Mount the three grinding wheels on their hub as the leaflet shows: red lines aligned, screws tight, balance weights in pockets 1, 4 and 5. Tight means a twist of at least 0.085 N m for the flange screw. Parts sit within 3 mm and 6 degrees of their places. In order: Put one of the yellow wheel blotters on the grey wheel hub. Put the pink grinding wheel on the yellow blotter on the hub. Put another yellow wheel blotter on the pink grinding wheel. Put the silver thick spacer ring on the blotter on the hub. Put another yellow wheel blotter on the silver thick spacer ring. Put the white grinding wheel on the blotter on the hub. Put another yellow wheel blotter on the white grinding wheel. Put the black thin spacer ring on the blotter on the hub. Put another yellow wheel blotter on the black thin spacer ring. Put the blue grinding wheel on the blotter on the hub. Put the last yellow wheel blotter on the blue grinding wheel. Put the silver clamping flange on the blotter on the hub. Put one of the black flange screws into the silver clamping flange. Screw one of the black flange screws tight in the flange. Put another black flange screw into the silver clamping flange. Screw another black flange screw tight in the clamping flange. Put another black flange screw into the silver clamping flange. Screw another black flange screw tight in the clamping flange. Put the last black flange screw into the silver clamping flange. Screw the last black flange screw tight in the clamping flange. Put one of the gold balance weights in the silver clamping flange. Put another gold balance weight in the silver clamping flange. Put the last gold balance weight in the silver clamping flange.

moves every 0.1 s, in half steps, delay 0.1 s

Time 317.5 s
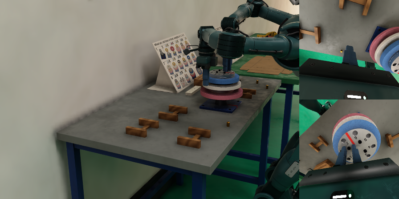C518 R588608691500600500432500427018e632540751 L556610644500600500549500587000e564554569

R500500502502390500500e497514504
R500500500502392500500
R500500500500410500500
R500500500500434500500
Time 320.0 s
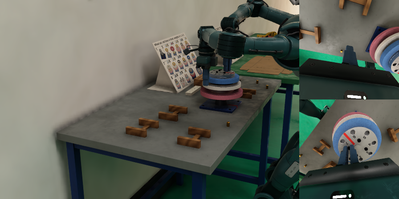C518 R588608691500600500411500454008e632539751 L556610644500600500549500587000e564554569

R500500498500614500500
R500500498500614500500
R500500498498614500500
R500500498498614500500e506472487
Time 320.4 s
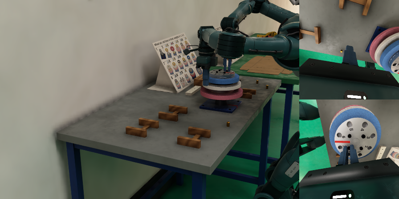C518 R588608691500600500406500534008e633534749 L556610644500600500549500587000e564554569

R500500498500614500500
R500500498500614500500
R500500498500614500500
R500500498498614500500
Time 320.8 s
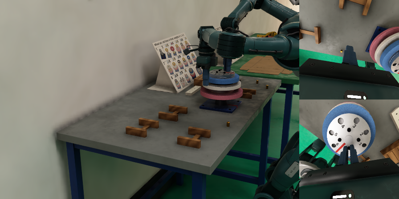C518 R589608691500600500461500592008e634528746 L556610644500600500549500587000e564554569

R500498498498614500500e507466477
R500498498500614500500
R500498498500612500500
R500498498500612500500
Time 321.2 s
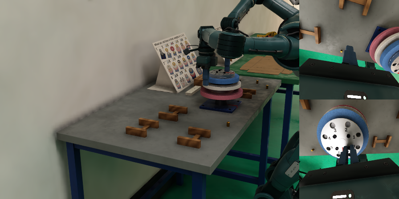C518 R589608691500600500541500591008e635521741 L556610644500600500549500587000e564554569

R500498498498614500500
R500498498498614500500
R498498498500614500500e510464455
R500500500500458500500
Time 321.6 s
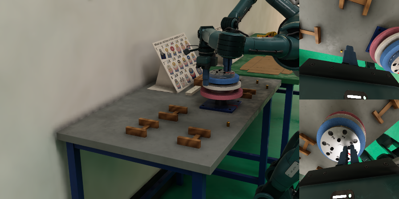C518 R589608691500600499594500533009e637515735 L556610644500600500549500587000e564554569

hold
hold
hold
hold
